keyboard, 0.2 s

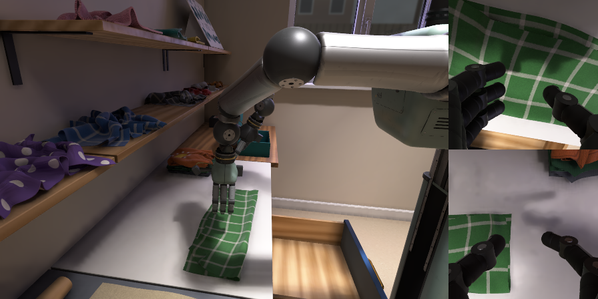R 50 371 1021, -46 89 8, 17 0 99, 37, tips 0 -28 145, 23 102 130, 0 27 147, -23 103 129. L 5 424 719, -2 100 0, 0 0 100, 39, tips 0 30 144, 23 -27 146, 0 -26 146, -23 -27 146. Base. Camera 1268, 1 32 95, 100 -2 0

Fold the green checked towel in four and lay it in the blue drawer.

R> d9 r17 w7 j1 L> d7 f7 w13 e4 z4 thumb 0 2 1 index 0 -2 1 middle 0 -3 1 ring 0 -3 1
